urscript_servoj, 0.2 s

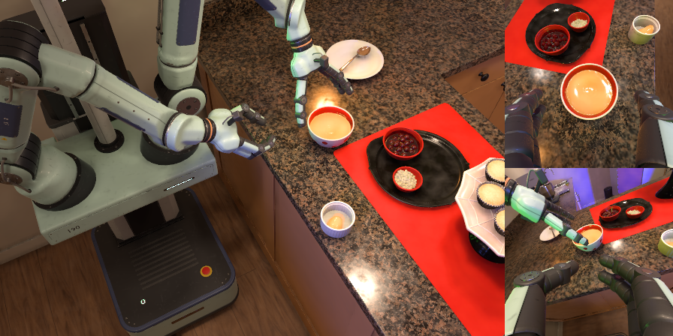R joints -64 40 -1 123 123 28 -48, 242 380 1074, -4 84 -55, 92 -19 -35, 34, tips 0 -29 176, 15 27 178, -15 28 178. L joints 88 -13 -1 136 39 46 -37, 206 596 1034, 51 13 -85, 26 -97 1, 152, tips 0 92 177, 15 -90 178, -15 -90 178. Torso joints 530. Camera 978 26 2047, -54 23 -81, 45 89 -4
servoj([-1.1091, 0.6953, -0.0130, 2.1551, 2.1412, 0.4903, -0.8448]) # right
rq_move(199) # right
set_thumb([0.000, -0.029, 0.176]) # right
set_index([0.015, 0.027, 0.178]) # right
set_middle([-0.015, 0.028, 0.178]) # right
servoj([1.5414, -0.2207, -0.0095, 2.3674, 0.6806, 0.8077, -0.6465]) # left
rq_move(0) # left
set_thumb([0.000, 0.092, 0.177]) # left
set_index([0.015, -0.090, 0.178]) # left
set_middle([-0.015, -0.090, 0.178]) # left
set_torso([0.530])

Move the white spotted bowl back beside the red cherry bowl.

rq_move(198) # right
set_middle([-0.015, 0.028, 0.177]) # right
servoj([1.5336, -0.2123, -0.0127, 2.3755, 0.7039, 0.7923, -0.6657]) # left
set_thumb([0.000, 0.091, 0.177]) # left
set_index([0.015, -0.091, 0.178]) # left
set_middle([-0.015, -0.089, 0.179]) # left
